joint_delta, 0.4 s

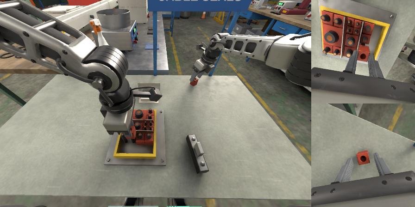R joints 93 26 -111 49 -71 63 -16, 639 -229 51, 21 14 -97, 57 -82 0, 53. L joints 127 25 -122 132 -72 59 2, 285 84 110, 0 0 -100, -100 1 0, 26. Torso joints 409. Base. Head 0 49. Camera 118 0 420, 66 0 -75, 0 -100 0

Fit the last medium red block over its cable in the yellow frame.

R494499500497499496498466 L464480468499438468532493 B500500500
